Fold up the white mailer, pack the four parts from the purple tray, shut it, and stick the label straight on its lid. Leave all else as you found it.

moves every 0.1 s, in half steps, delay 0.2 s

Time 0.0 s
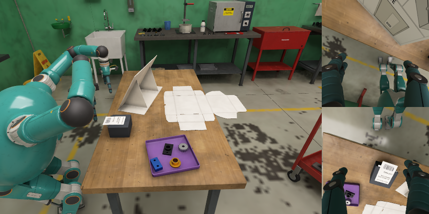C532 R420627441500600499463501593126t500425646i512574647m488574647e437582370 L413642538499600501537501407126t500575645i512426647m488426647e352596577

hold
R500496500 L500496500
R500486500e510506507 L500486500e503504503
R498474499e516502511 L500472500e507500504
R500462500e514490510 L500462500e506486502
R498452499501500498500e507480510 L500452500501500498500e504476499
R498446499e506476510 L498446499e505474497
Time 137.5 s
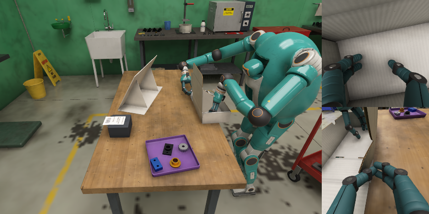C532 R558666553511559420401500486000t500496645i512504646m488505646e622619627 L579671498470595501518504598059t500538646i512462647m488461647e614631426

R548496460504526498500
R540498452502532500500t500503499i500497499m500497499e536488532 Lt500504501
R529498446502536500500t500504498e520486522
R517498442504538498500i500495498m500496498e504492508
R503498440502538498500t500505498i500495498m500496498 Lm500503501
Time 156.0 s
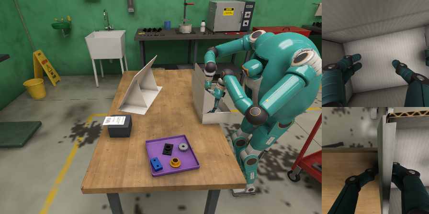C532 R579671540491600499507500400004t500501644i512523645m488523645e604611612 L579658497470595501517505598071t500548646i512460647m488460647e610627428

R502504500 L521476418504482510500
L527500398506478512500t500497500
Rt500510495 L525508400506478512500t500499500e571502407
Rm500493498 L515508438504484508500
L506504478
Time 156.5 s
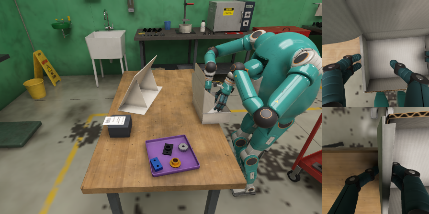C532 R579671540491600499507500400005t500501644i512523645m488523645e604611612 L584649477462592500502501600065t500542645i512460647m488459647e619625411

Rt500510495
hold
hold
hold
L500504502
L498506502
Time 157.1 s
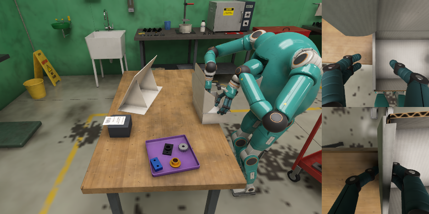C532 R579671540491600499507500400005t500501644i512523645m488523645e604611612 L584649475461592499499501600065t500542645i512460647m488459646e621624408

hold
hold
hold
L502512496t500492500i500508500m500508500
L504522492502502498500t500488500i500512500m500512500
L502526494t500488500i500512500m500512500
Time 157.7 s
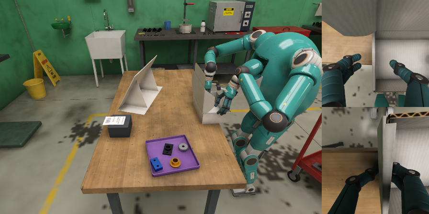C532 R579671540491600499507500400005t500501644i512523645m488523645e604611612 L584650475461592499499501600065t500542645i512460647m488460646e622625408

L500524498t500499500i500501500m500501500
L500524500t500495499i500504499m500504499
L500524500t500496500i500504500m500504500
Rt500508495m500492498 L500522500i500505500
L500522500t500500501i500501500m500500501
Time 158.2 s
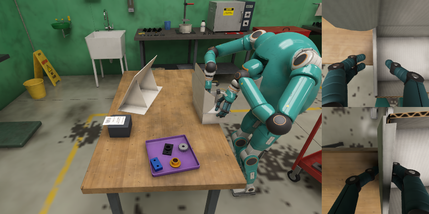C532 R579671540491600499507500400005t500501644i512523645m488523645e604611612 L585657474462592500500500600043t500530645i512470646m488470646e626627406

L502524500t500494499i500504499m500504499
L500522500t500499500i500501500m500502500
L500512500t500495498i500504499m500504499
L500504500t500501500i500500501m500500501
hold
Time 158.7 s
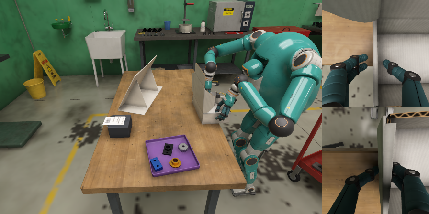C532 R579671540491600499507500400005t500501644i512523645m488523645e604611612 L585662474462592500500500600033t500525645i512475646m488475646e629629405

Lm500499500
hold
hold
hold
L500498500
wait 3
Lt500496500i500506499m500504500
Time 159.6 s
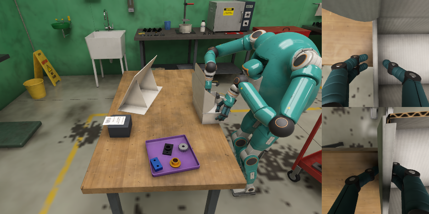C532 R579671540491600499507500400005t500501644i512523645m488523645e604611612 L585662474462592500500500600033t500526645i512475647m488475646e628629405

hold
Lt500496500i500506499m500504500
Rt500508496 Lt500496500i500505500m500504500
Lt500496500i500504500m500504500
Lt500496500i500504500m500504500
Lt500496500i500504500m500504500
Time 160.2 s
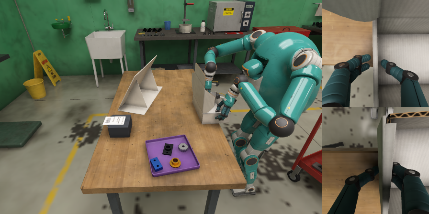C532 R579671540491600499507500400005t500501644i512523645m488523645e604611612 L585662474462592500500500600021t500520645i512483646m488480646e628629405

Lt500496500i500504500m500504500
Lt500496500i500504500m500504500
Lt500496500i500504500m500504500
Lt500496500i500505500m500504500
Lt500499500i500499500m500504500
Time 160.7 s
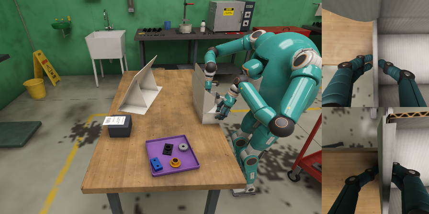C532 R579671540491600499507500400005t500501644i512523645m488523645e604611612 L585662474462592500500500600010t500514645i512487647m488486646e628629405

Lt500501500m500504500
Lm500504500
Lt500498499i500503499m500501499
Lt500493498i500506498m500504498
Lt500490496i500509497m500506497
Rt500507497i500493498 Lt500490496i500509497m500508497
hold
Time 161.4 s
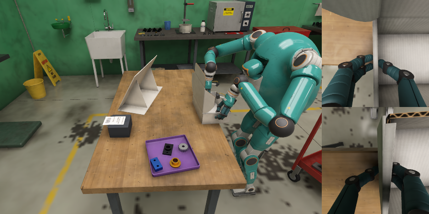C532 R579671540491600499507500400005t500501644i512523645m488523645e604611612 L585662474462592500500500600006t500512645i512488646m488489646e628629405

hold
R492492500502504500500 L482488500500504500500e488484496
R482482498500508500500 L462478498500508500500e478474494
R468484496500512500500 L440482493500512500500
R464494494500516498500 L428494491500516500500
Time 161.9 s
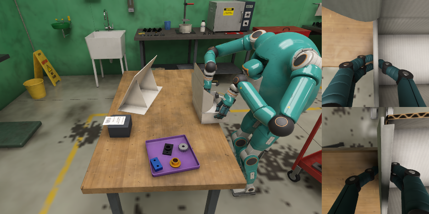C532 R577669540491600500504500400005t500500645i512522645m488522645e603610611 L581660474461592501503500600005t500512645i512489646m488490646e626626405

R462498492500518500500 L422498491500516500500
R462500492500518500500 L420498491500518500500
R462500492500518500500 L422500493502518500500
R460500492500518500500 L422500493502518502500e476476506
R462500490500516502500 L422500495500516502500
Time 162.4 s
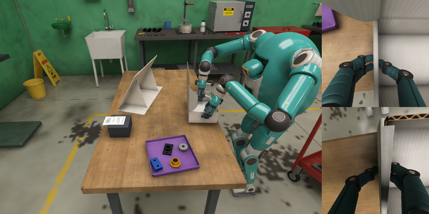C532 R567669538492600501488500401005t500500645i512522645m488522645e600610606 L560659472463593507518500598005t500512645i512489646m488490646e620621406

R462502490500516502500 L424502495500516500500
R468512492500514500500 L436510495500514500500
R476520494500512500500 L452518498500512502500
R488516496 L476514498
L494506498
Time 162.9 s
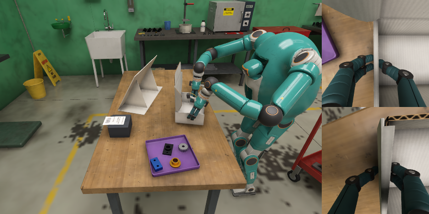C532 R558671536492600503474500403005t500500645i512522645m488522645e598611599 L542661471464592512532500595005t500512645i512489646m488490646e614617410

L500500500
hold
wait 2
R500502502 L502500502 B500502498
R500502504 B500503497
R500502504500498500500 L504500502500498500500 B500505496
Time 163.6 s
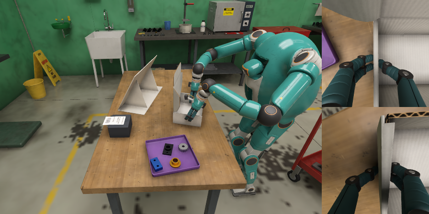C532 R557671536491600502474500403005t500500645i512522645m488522645e598611599 L541662471463592512532500595005t500512645i512489646m488490646e614617410

R500502504 L504500502 B501506495
R502502506500496500500 L504500504500498500500t500490496m500506498 B501507494
R500502506 L504502504500498498500 B501508493
R500502508502496498500 L506500504500496498500 B501510492
R500502508 L508498504500496500500 B501511492
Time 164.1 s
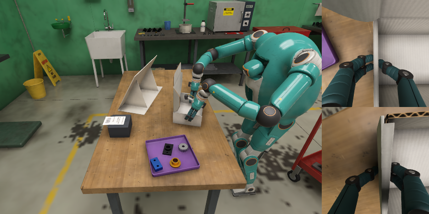C532 R557671536491600502474500403005t500500645i512522645m488522645e600611598 L541662471463592512533500595005t500512645i512489646m488490646e611618408

R500502508500496500500 L508500504500496500500 B501511491
R500502508500496500500 L508500506500496500500 B501512490
R500502510500496500500 L508500508500496500500 B501513489
R498502510500496500500 L510500506500496500500 B502514488
R498502510500494500500 L510500506500496500500 B502515487
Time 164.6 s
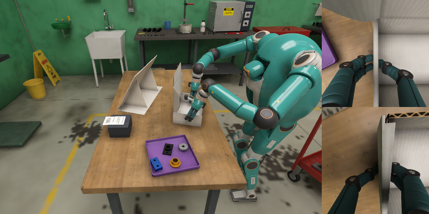C532 R558671536492600503474500404005t500500645i512522645m488522645e603610596 L541662471463592512532500595005t500512645i512489646m488490646e607619405

R499502510500494500500 L508500508500494500500 B502516487
R499502510500494500500 L511500507500494500500 B501516487
R497502512500494500500 L511500507500494500500 B501516486
R499502512 L513500507500496500500 B502517486
R499502512502496500500 L511500509500496500500 B502517486
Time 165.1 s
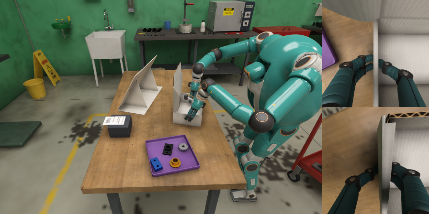C532 R558671536492600502474500403005t500500645i512522645m488522645e607609594 L541662471464592512532500595005t500512645i512489646m488490646e601620401

R497502510502494500500 L511500507500494500500 B502517486
R497502512500494500500 L511500507500494500500 B502517486
R498502512500494500500 L511500509500494500500 B502517486
R498502512500494500500 L511500509500494500500 B501516486
R498502512500494500500 L511500508500494500500 B501516487
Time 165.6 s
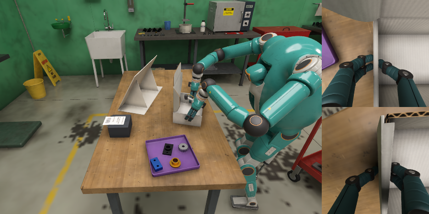C532 R558671536492600502474500404005t500500645i512522645m488522645e611609590 L541662471463592512533500595005t500512645i512489646m488490646e594622398

R498502512500494500500 L511500508500496500500 B502516487
R498502511500496500500 L509500507500496500500 B502516487
R497502509500496500500 L507500507500496500500e497498505 B502515488
R498502511500496500500 L509500506500496500500 B501514489
R498502509500496500500 L509498506500496500500 B501513489
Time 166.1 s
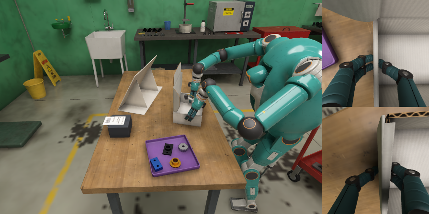C532 R558671536492600502474500404005t500500645i512522645m488522645e615608586 L541662471463592513533500595005t500512645i512489646m488490646e588623395

R500502508500496500500 L509500506500496500500 B501512489
R500502508502496500500 L507500505500496500500 B501511490
R500502508502496500500 L507500505500496500500 B501510492
R500502508 L505500505 B501509493
R499502506500498500500 L505500505500498500500 B501508494
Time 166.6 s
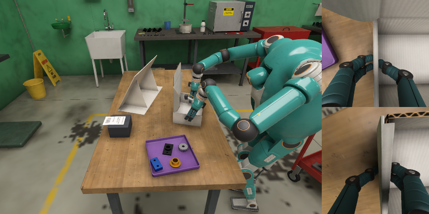C532 R558671536492600503474501403005t500500645i512522645m488522645e618608583 L541662471463592513533500595005t500512645i512489646m488490646e583623394

R499502506500498500500 L505500503 B501507494
R499502504500498500500 L503500503500498500500 B501505495
L502500501 B500504496
R499502504
B500502499
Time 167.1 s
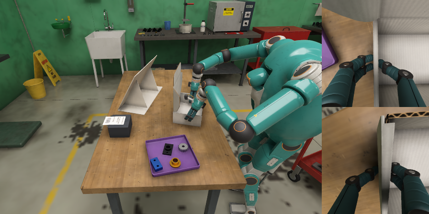C532 R558671536492600503474500404005t500500645i512522645m488522645e619607581 L541662471463592513533500595005t500512645i512489646m488490646e580624393

hold
L500500500
hold
hold
R500500500t500504498i500496499m500496499 L500500500t500495498i500504498m500503499
